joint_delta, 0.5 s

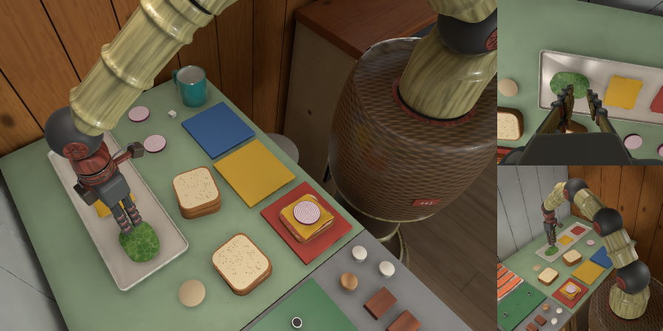R joints 73 47 22 63 0 48 -30, 244 -699 76, 0 0 -100, -68 -73 0, 28. Torso joints 292. Base. Camera 616 -441 759, -59 2 -80, 4 100 0

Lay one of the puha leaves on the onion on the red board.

R500508501495500494501500 B500500500
